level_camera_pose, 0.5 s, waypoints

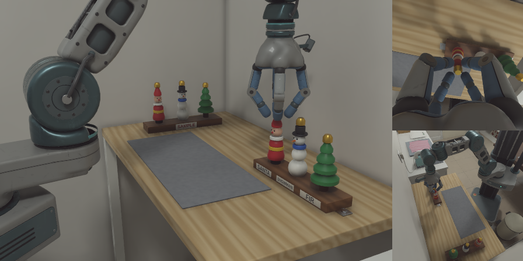R 175 222 854, 1 100 0, -16 0 -99, 27, tips 0 -23 157, 23 0 158, 0 23 158, -23 0 158. Camera 370, -1 30 95, 100 2 0
R544555464501600500484500401027t500500500i500500500m500500500r500500500

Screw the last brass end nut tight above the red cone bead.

R544555463500600500579500439027r499500500
